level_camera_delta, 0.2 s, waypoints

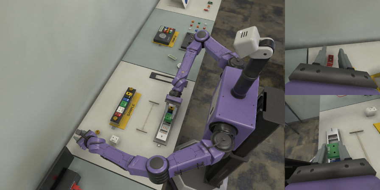R 164 1083 646, -29 58 -76, -93 0 37, 37. L -351 1093 523, -65 55 53, 63 0 77, 39. Base. Camera 1178, 0 80 59, 100 -1 0

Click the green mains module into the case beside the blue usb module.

R499520501500500500490 L500500500 B500500500
